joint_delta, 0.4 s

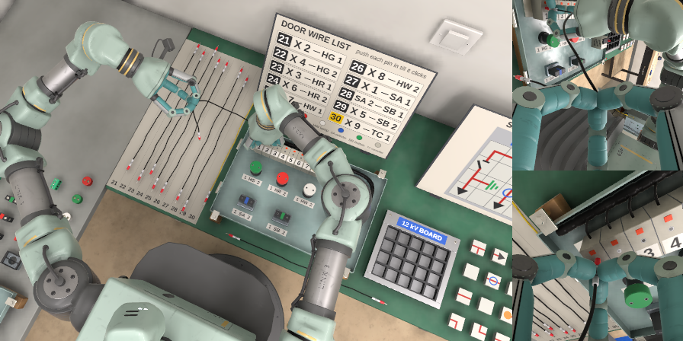R joints 90 1 -104 63 -105 88 4, 558 56 89, -4 8 -100, -86 -51 -1, 3, tips 0 -11 131, 7 5 131, -8 6 132. L joints 75 57 -59 93 -76 89 -47, 503 199 307, 1 -85 -53, 58 -43 69, 0, tips 0 6 133, 6 -4 134, -7 -4 134. Torso joints 385. Base. Camera 191 -98 1196, 24 11 -96, 41 -91 0

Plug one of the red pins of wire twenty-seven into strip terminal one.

R522507505516507515500524t500489501i511507501m488506500 L500502501504501498502500t500495497i494504496m506504495 B500500500
